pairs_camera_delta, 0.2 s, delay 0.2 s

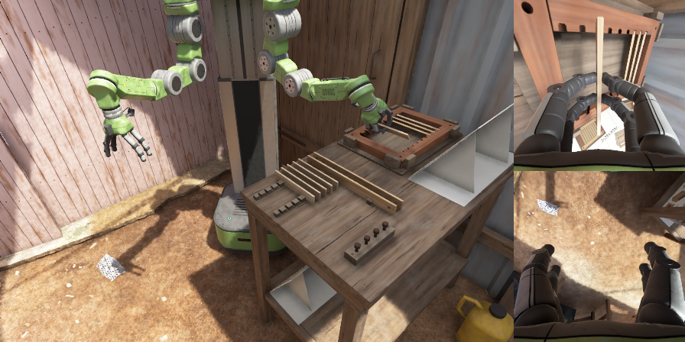R -459 -64 1129, 7 80 59, 95 12 -28, 126, tips 18 -74 147, 18 74 147, -18 74 147, -18 -74 147. L 486 -176 1225, 59 37 72, 57 -82 -4, 0, tips 19 7 145, 18 -9 146, -18 -8 146, -18 8 145. Base. Camera 722, -7 -80 -59

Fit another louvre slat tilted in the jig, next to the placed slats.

R: position x=+0 y=+0 z=+0 | L: position x=+83 y=-22 z=+47 rotation rx=+2.4 ry=+2.7 rz=-3.4 grip=-1 thumb thumb_x=+0 thumb_y=-24 thumb_z=-15 index index_x=+0 index_y=+38 index_z=-27 middle middle_x=+0 middle_y=+38 middle_z=-27 ring ring_x=+0 ring_y=-37 ring_z=-26 | base forward=+0 left=+0 turn_left=+0.0
